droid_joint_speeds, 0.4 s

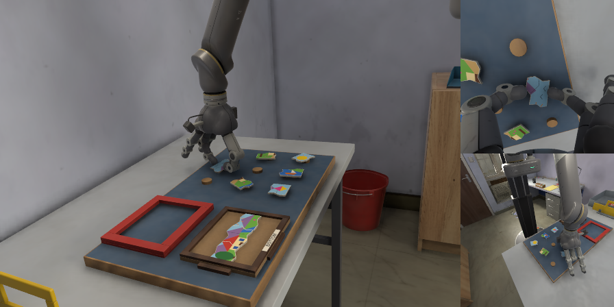R joints -16 77 -14 73 16 36 -8, 691 71 794, 4 -1 -100, 98 -18 4, 35, tips 0 -31 158, 30 124 158, 0 28 160, -30 123 158. Torso joints 942. Base. Camera 37 768 1182, 62 -70 -35, -77 -63 -9

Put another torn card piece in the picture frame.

[0.00, -0.02, 0.00, 0.02, 0.00, 0.01, 0.00, 0.79, 0.000, 0.000, 0.000, 0.000, -0.011, 0.009, 0.000, -0.003, -0.001, 0.000, -0.004, 0.004, 0.000, 0.000, 0.000, 0.000]
